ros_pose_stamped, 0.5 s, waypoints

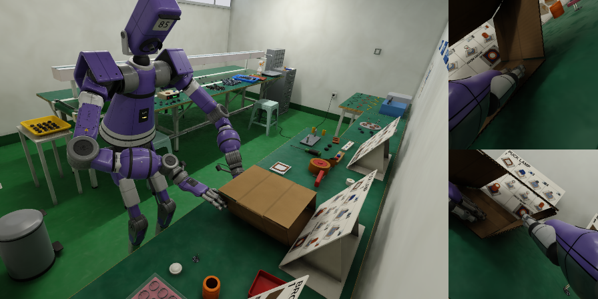R 534 -81 854, 33 8 -94, 92 21 34, 28, tips 55 104 74, 26 141 100, 4 153 102, -18 145 97. L 571 128 765, 22 -11 -97, -86 44 -24, 31, tips 55 -103 75, 27 -144 97, 4 -155 100, -18 -146 97. Base. Camera 1043 -669 1522, -53 71 -46, 77 63 8
right_pose: {position: {x: 0.5344, y: -0.0810, z: 0.8544}, orientation: {x: 0.616, y: 0.769, z: 0.135, w: 0.108}}
right_gripper: {position: 0.0280}
right_thumb: {thumb_x: 0.0554, thumb_y: 0.1040, thumb_z: 0.0742}
right_index: {index_x: 0.0262, index_y: 0.1407, index_z: 0.1005}
right_middle: {middle_x: 0.0042, middle_y: 0.1533, middle_z: 0.1018}
right_ring: {ring_x: -0.0178, ring_y: 0.1450, ring_z: 0.0973}
left_pose: {position: {x: 0.5710, y: 0.1280, z: 0.7646}, orientation: {x: -0.517, y: 0.847, z: -0.104, w: 0.064}}
left_gripper: {position: 0.0309}
left_thumb: {thumb_x: 0.0553, thumb_y: -0.1034, thumb_z: 0.0748}
left_index: {index_x: 0.0268, index_y: -0.1436, index_z: 0.0967}
left_middle: {middle_x: 0.0043, middle_y: -0.1550, middle_z: 0.1004}
left_ring: {ring_x: -0.0178, ring_y: -0.1457, ring_z: 0.0967}
base: {forward: 0.0000, left: 0.0000, turn_left: 0.000}

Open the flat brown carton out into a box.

right_pose: {position: {x: 0.5356, y: 0.0073, z: 0.8850}, orientation: {x: 0.602, y: 0.778, z: 0.140, w: 0.108}}
right_gripper: {position: 0.0288}
right_thumb: {thumb_x: 0.0554, thumb_y: 0.1040, thumb_z: 0.0741}
right_index: {index_x: 0.0277, index_y: 0.1446, index_z: 0.0946}
right_middle: {middle_x: 0.0043, middle_y: 0.1534, middle_z: 0.1017}
right_ring: {ring_x: -0.0179, ring_y: 0.1448, ring_z: 0.0975}
left_pose: {position: {x: 0.5712, y: 0.1309, z: 0.7616}, orientation: {x: -0.506, y: 0.855, z: -0.096, w: 0.058}}
left_gripper: {position: 0.0281}
left_thumb: {thumb_x: 0.0559, thumb_y: -0.1039, thumb_z: 0.0745}
left_index: {index_x: 0.0267, index_y: -0.1430, index_z: 0.0971}
left_middle: {middle_x: 0.0044, middle_y: -0.1505, middle_z: 0.1049}
left_ring: {ring_x: -0.0178, ring_y: -0.1452, ring_z: 0.0972}
